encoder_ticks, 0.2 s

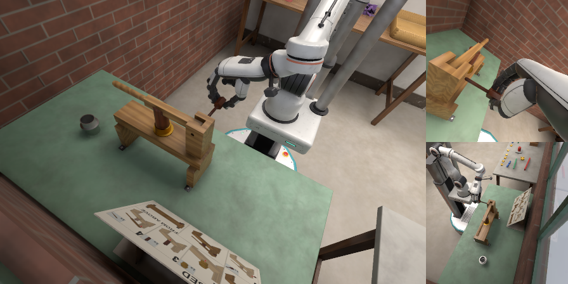R joints 1 -27 137 -76 91 79, 351 -180 276, 0 -17 -98, -3 -98 17, 21, tips 22 47 175, 33 89 177, 9 89 177, -15 61 79, -31 59 72. Torso joints 413. Base. Camera 850 11 757, -56 -22 -80, -49 86 11
2058,1743,3610,1185,3087,2946,21,22,47,175,33,89,177,9,89,177,-15,61,79,-31,59,72,413,0,0,2048

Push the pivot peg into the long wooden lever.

2057,1753,3604,1185,3084,2952,6,23,66,169,32,79,174,8,81,173,-15,62,79,-31,59,72,413,0,0,2048
